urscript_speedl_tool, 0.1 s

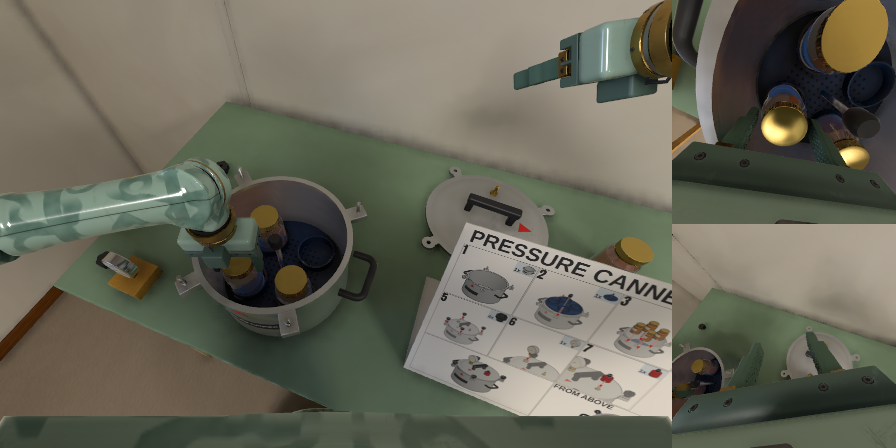R 272 227 382, -18 69 71, 97 0 24, 60. L -180 517 258, 1 100 1, 100 -1 0, 68. Base. Head 0 56. Camera 619, 0 83 56, 100 0 0

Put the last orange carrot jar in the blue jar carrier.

speedl(in_tool([0.000, 0.000, 0.000, 0.00, 0.00, 0.00]), a=5) # right
rq_move(116) # right
speedl(in_tool([-0.001, 0.002, -0.132, 0.00, -0.05, 0.00]), a=5) # left
rq_move(97) # left
set_base([0.000, 0.000, 0.00])
set_head([0.00, 0.00])
